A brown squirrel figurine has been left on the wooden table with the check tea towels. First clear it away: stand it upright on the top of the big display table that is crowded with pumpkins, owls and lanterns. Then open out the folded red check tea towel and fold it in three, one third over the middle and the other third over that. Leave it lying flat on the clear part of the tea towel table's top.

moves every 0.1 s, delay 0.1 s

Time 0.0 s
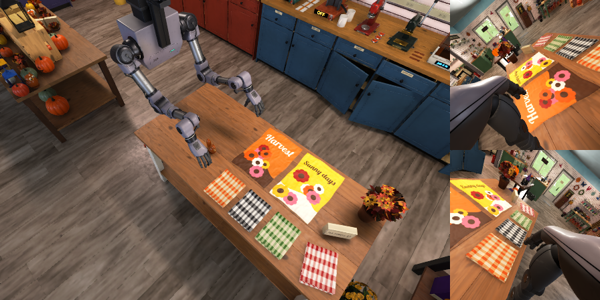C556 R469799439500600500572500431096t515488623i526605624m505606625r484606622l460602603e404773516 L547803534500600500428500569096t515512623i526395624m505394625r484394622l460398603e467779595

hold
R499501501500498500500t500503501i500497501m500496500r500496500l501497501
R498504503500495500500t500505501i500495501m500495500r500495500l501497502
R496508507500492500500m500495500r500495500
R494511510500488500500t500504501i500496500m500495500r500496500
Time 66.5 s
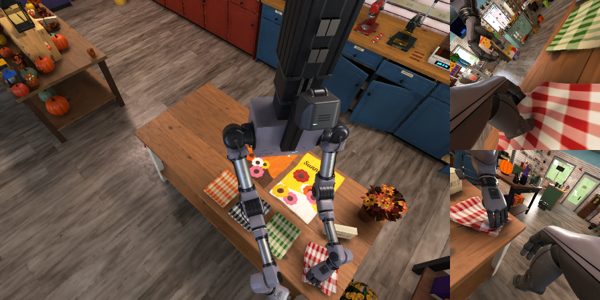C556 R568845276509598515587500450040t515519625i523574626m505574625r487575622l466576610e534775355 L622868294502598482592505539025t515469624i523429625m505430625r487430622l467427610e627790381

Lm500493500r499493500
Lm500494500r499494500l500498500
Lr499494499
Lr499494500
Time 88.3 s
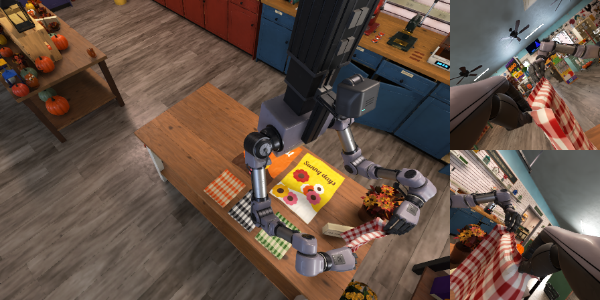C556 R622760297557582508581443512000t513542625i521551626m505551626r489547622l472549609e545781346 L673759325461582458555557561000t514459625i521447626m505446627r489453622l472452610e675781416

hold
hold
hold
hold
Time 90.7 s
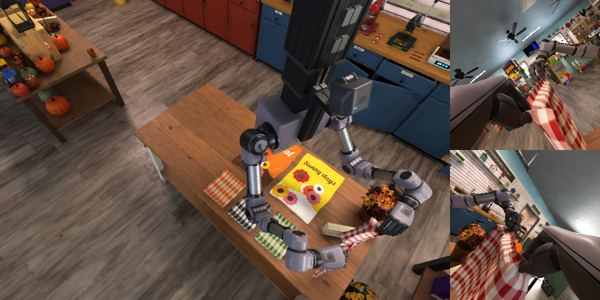C556 R610759299557582505581442508000t513542625i521551626m505551626r489547622l472549609e536781352 L662759324459582460558557558000t514459625i521447626m505446627r489453622l472452610e669781415

B448482434
B444481428
B441480424
B442480424
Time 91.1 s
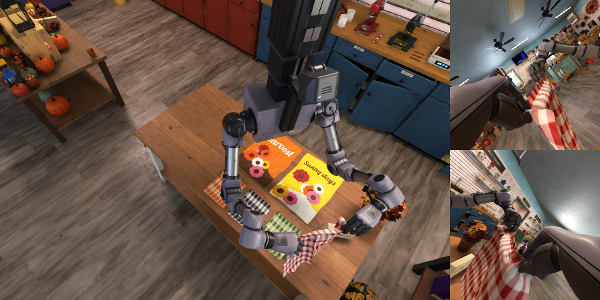C556 R562759315557582493581443490000t514542625i521551626m505551625r489547622l472549609e497781386 L618759327451582470569557544000t514459625i521447626m505446627r489453622l472452610e642781414

B443480425
L502501500 B446481429
B452483437
B460486447
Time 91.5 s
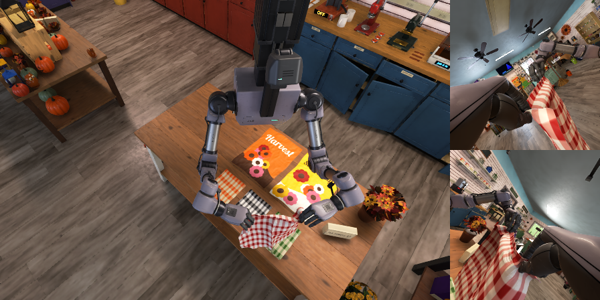C556 R523760336554582482578443474000t514542625i521551626m505550625r489547622l472549609e476781414 L581760338446582480576557530000t514459625i521447626m505446627r489453622l472452610e624781418

B467488457
B477491469
B488495483
B495498494
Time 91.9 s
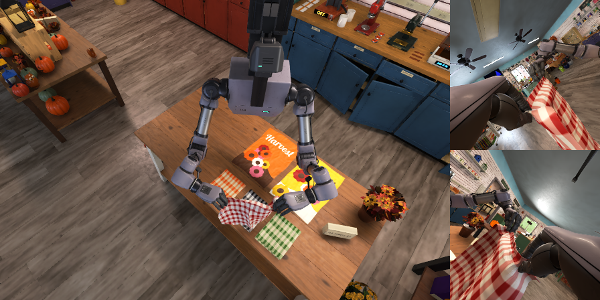C556 R499760356552582475574443464000t514542625i521551626m505550625r489547622l472549609e463781439 L557760350444582487580557520000t514459625i521447626m505446627r489453622l472452610e610781423

B495495494
B489488487
B481481479
B473475472
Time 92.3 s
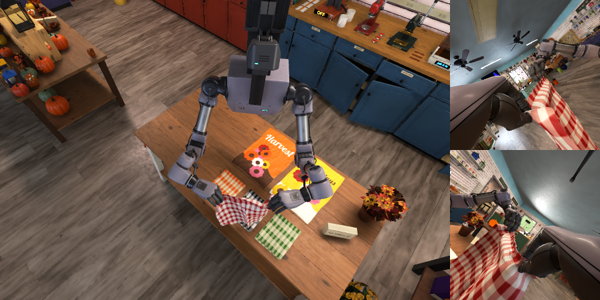C556 R494760359551582473572442462000t514542625i521552626m505550625r489547622l472549609e460781444 L552759352444582488580557517000t514459625i521447626m505446627r489453622l472452610e607781424

B467469465
B462465459
B458462454
B453458450
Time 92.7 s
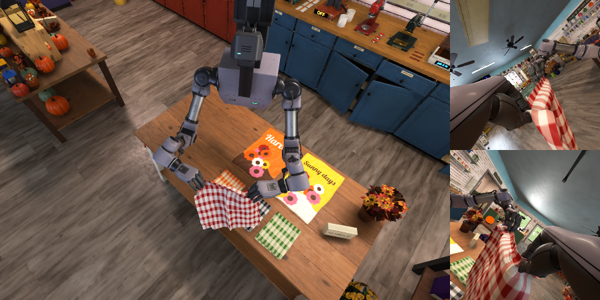C556 R467759383547582467568442454000t514542625i521552626m505550625r489547622l472549609e441781475 L523759369443582495582557508000t514459625i521447626m505446627r489453622l472452610e583781436

B451455448
B449454446
B446452442
B447453443
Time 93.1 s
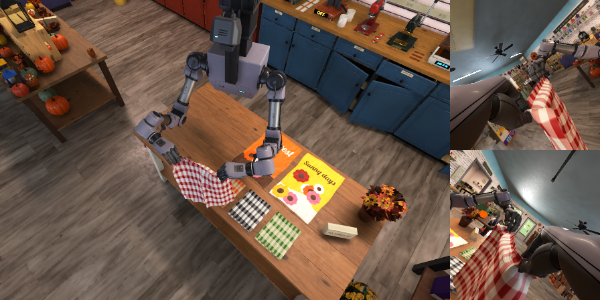C556 R439759415543582461561442445000t514542625i521552626m505550625r489547622l472549609e427781505 L493759393443582502582557497000t514459625i521447626m505446627r489453622l472452610e564781450

B447453443
B449454445
B451456447
B455459451
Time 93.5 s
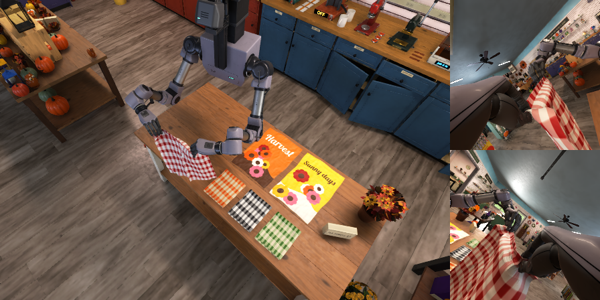C556 R408760464535582454549443435000t514542625i521552626m505550625r489547622l472549609e413781559 L457759432444582513580557482000t514459625i521447626m505446627r489453622l472452610e535781477

B459463456
B464467461
B469472467
B476478474
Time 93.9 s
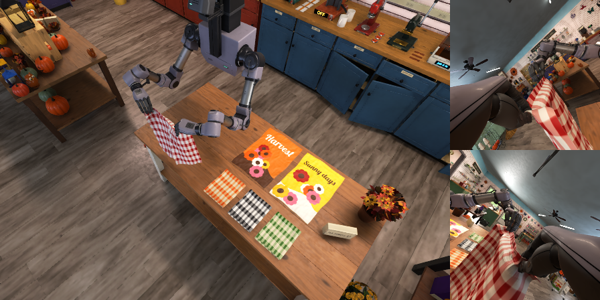C556 R393760500529582450541443429000t514542625i521552626m505550625r489547622l472549609e410781592 L437760462446582520577557472000t514459625i521447626m505446627r489453622l472452610e522781496

B483483480
B489489487
hold
hold
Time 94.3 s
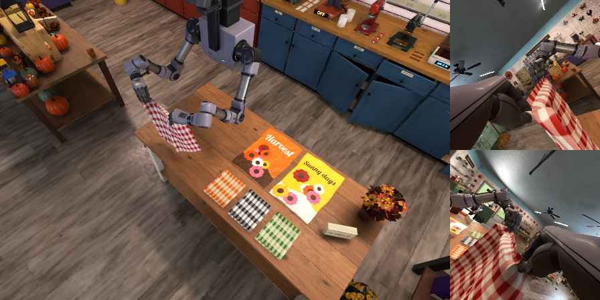C556 R388760515526582449537443427000t514542625i521552626m505550625r489547622l472549609e410781603 L430759475447582523575557468000t514459625i521447626m505446627r489453622l472452610e517781502

hold
hold
hold
hold
